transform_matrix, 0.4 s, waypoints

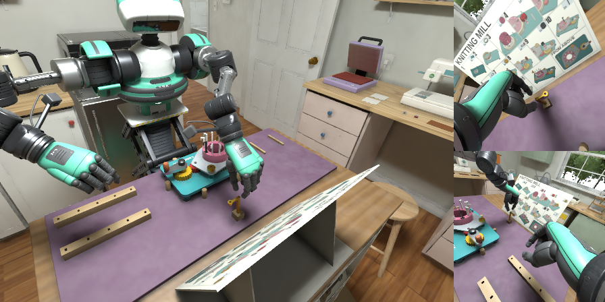R 523 -329 179, -2 47 -88, 88 43 21, 3, tips 15 34 124, 16 60 125, 6 43 74, -10 40 66, -21 39 59. L 682 -65 121, 1 4 -100, -100 0 -1, 8, tips 15 -30 124, 15 -63 125, 6 -44 75, -10 -40 66, -22 -39 60. Base. Camera 1005 -380 558, -64 52 -57, 61 79 4
right matrix: -0.479 0.878 -0.016 0.523 0.772 0.430 0.467 -0.329 0.417 0.211 -0.884 0.179; gripper: 0.003; thumb: 0.015 0.034 0.124; index: 0.016 0.060 0.125; middle: 0.006 0.043 0.074; ring: -0.010 0.040 0.066; little: -0.021 0.039 0.059
left matrix: 0.002 -1.000 0.008 0.682 -0.999 -0.002 0.035 -0.065 -0.035 -0.008 -0.999 0.121; gripper: 0.008; thumb: 0.015 -0.030 0.124; index: 0.015 -0.063 0.125; middle: 0.006 -0.044 0.075; ring: -0.010 -0.040 0.066; little: -0.022 -0.039 0.060
base: 0.000 0.000 0.000

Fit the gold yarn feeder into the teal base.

right matrix: -0.479 0.878 -0.016 0.524 0.772 0.430 0.467 -0.331 0.417 0.212 -0.884 0.179; index: 0.016 0.061 0.125; ring: -0.010 0.040 0.065
left matrix: -0.012 -1.000 0.005 0.681 -0.998 0.013 0.058 -0.070 -0.058 -0.005 -0.998 0.102; thumb: 0.015 -0.030 0.125; little: -0.021 -0.039 0.060
